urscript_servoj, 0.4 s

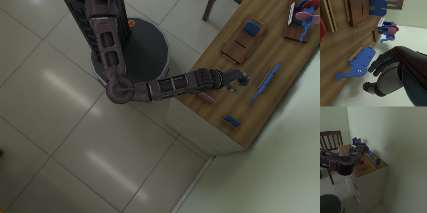R joints 62 56 -69 97 70 -32 -59, 608 -188 938, 76 -12 -64, 14 99 -3, 21, tips 12 22 105, 18 56 105, 4 56 105, -10 56 102, -23 58 92. Torso joints 646. Base. Camera 450 -574 1948, -7 19 -98, 91 41 1
servoj([1.0832, 0.9745, -1.1976, 1.6969, 1.2262, -0.5543, -1.0384])
rq_move(187)
set_thumb([0.012, 0.022, 0.105])
set_index([0.018, 0.056, 0.105])
set_middle([0.004, 0.056, 0.105])
set_ring([-0.010, 0.056, 0.102])
set_little([-0.023, 0.058, 0.092])
set_torso([0.646])
set_base([0.000, 0.000, 0.0000])

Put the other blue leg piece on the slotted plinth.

servoj([1.0094, 1.0050, -1.1092, 1.4097, 1.7804, -0.5322, -1.7018])
rq_move(186)
set_base([0.000, 0.000, 0.0001])
